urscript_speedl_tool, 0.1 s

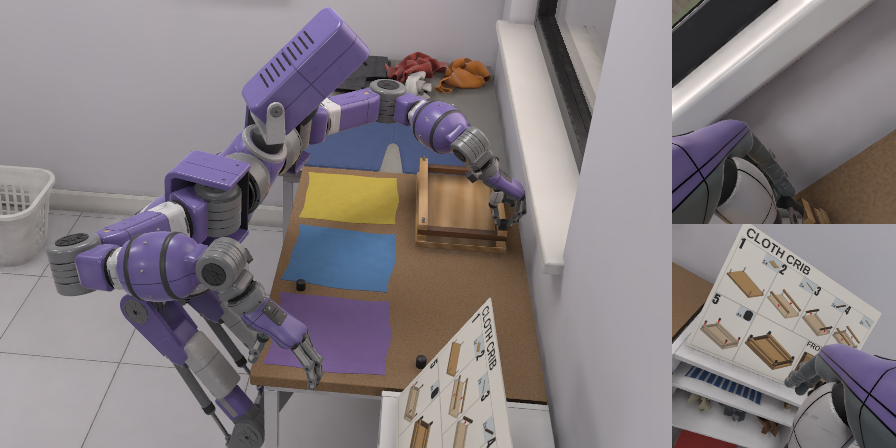R -53 1006 1136, 0 100 0, 94 0 -33, 96, tips 15 -12 123, 21 106 124, 4 106 125, -13 107 122. L 451 1116 1810, 1 100 3, -100 0 6, 14, tips 16 -32 125, 20 -59 125, 8 -62 125, -10 -43 56. Base. Camera 1209, 2 53 85, 100 -3 0

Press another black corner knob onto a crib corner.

speedl(in_tool([0.000, 0.000, 0.000, 0.00, 0.00, 0.00]), a=5) # right
rq_move(0) # right
set_thumb([0.000, 0.000, 0.000]) # right
set_index([0.000, 0.000, 0.000]) # right
set_middle([0.000, 0.000, 0.000]) # right
set_ring([0.000, 0.000, 0.000]) # right
speedl(in_tool([0.000, 0.000, 0.000, 0.00, 0.00, 0.00]), a=5) # left
rq_move(214) # left
set_thumb([-0.003, 0.021, 0.002]) # left
set_index([-0.001, -0.014, 0.005]) # left
set_middle([0.000, 0.000, 0.000]) # left
set_ring([0.000, 0.000, 0.000]) # left
set_base([0.000, 0.000, 0.00])
